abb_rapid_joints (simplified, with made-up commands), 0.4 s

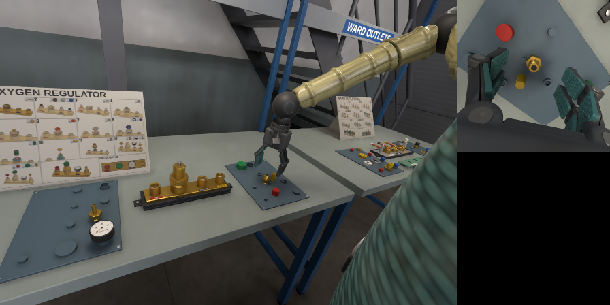R joints 137 53 25 126 -81 -55 -53, 578 -319 964, 0 1 -100, 95 30 1, 79. Torso joints 699. Camera 181 255 1334, 66 -60 -45, -61 -78 14
MoveAbsJ [136.7,52.7,24.8,126.1,-80.5,-55.0,-52.7], v10, fine, tool0;
g_MoveTo 78.6;
Set_torso [698.8];

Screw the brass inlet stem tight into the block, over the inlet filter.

MoveAbsJ [133.1,52.1,24.5,125.7,-83.8,-52.4,-50.8], v80, fine, tool0;
g_MoveTo 45.6;
Set_torso [699.6];
